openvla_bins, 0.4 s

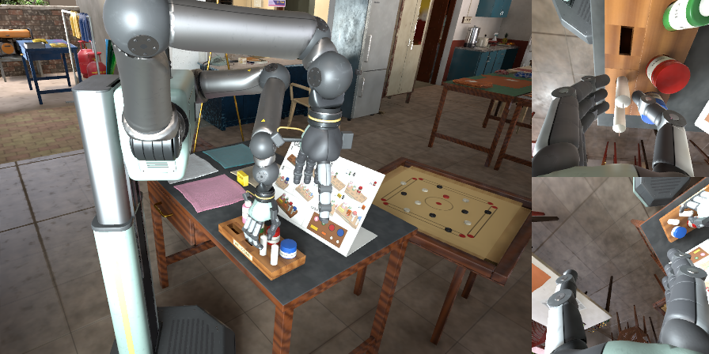R 99 34 715, -4 89 45, -11 -45 89, 126, tips 0 -75 145, 23 74 147, 0 74 147, -23 74 147. L -10 194 1119, -4 90 44, 79 -24 56, 36, tips 0 27 145, 23 -24 146, 0 -27 147, -23 -23 146. Base. Camera 1565, 4 -89 -45

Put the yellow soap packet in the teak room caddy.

128 128 128 128 128 128 255 128 128 128 128 128 128 128 128 128 128 128 128 129 118 124 128 128 128 82 128 130 128 128 125 128 128 126 127 128 124 129 128 128 128
